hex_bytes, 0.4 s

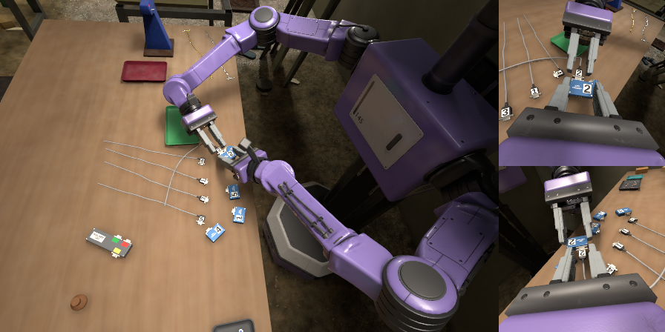R -27 649 468, 61 37 -70, -75 -1 -66, 28. L 12 647 436, -56 53 64, 75 0 66, 44. Camera 705, 9 84 53, 99 -11 0

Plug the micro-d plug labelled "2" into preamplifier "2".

80A80670A800800800B3F7F07EA7F39E67F46CFA3B
